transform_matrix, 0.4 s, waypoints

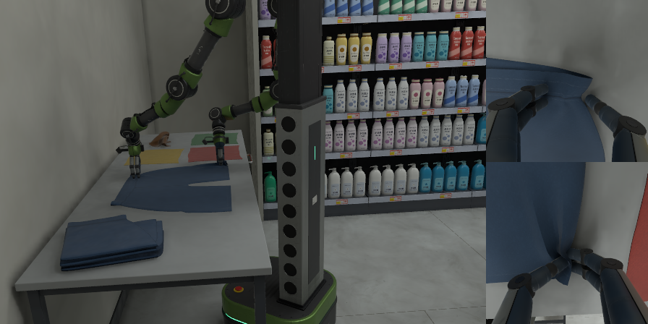R 344 -47 814, 0 0 -100, 59 -80 0, 0, tips 0 -7 141, 12 8 144, -12 10 144. L 612 259 820, -4 5 -100, 59 -80 -7, 56, tips 0 37 146, 12 -36 147, -12 -36 147. Base. Camera -862 1609 1452, 52 -80 -30, -85 -53 -4
right matrix: 0.805 0.594 -0.004 0.344 0.594 -0.805 -0.001 -0.047 -0.004 -0.001 -1.000 0.814; gripper: 0.000; thumb: 0.000 -0.007 0.141; index: 0.012 0.008 0.144; middle: -0.012 0.010 0.144
left matrix: 0.807 0.589 -0.044 0.612 0.591 -0.805 0.053 0.259 -0.004 -0.069 -0.998 0.820; gripper: 0.056; thumb: 0.000 0.037 0.146; index: 0.012 -0.036 0.147; middle: -0.012 -0.036 0.147
base: 0.000 0.000 0.000

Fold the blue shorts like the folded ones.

right matrix: 0.804 0.594 -0.004 0.344 0.594 -0.804 -0.001 -0.047 -0.004 -0.002 -1.000 0.813; thumb: 0.000 0.011 0.131; index: 0.012 -0.008 0.137; middle: -0.012 -0.007 0.137
left matrix: 0.807 0.589 -0.044 0.612 0.591 -0.805 0.053 0.259 -0.004 -0.069 -0.998 0.816; gripper: 0.055
